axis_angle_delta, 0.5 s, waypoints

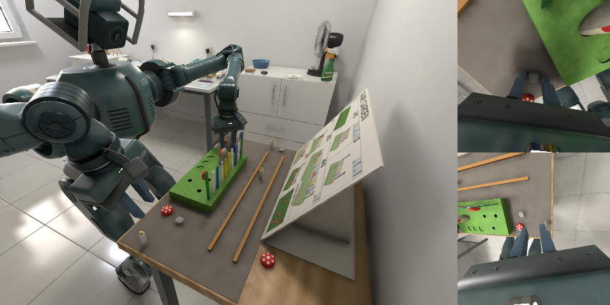R 400 -261 131, 10 26 -96, 15 -96 -24, 24. L 367 174 17, 0 0 -100, -70 -71 0, 32. Base. Camera 671 -448 432, -37 76 -54, 90 44 0

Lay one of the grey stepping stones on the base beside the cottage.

right position: 0.0 0.0 0.0; rotation: 0.92 0.20 -0.34 0.2
left position: 0.0 0.0 0.0; rotation: -0.83 0.56 0.05 0.5; gripper: 0.0
base: 0.0 0.0 0.0
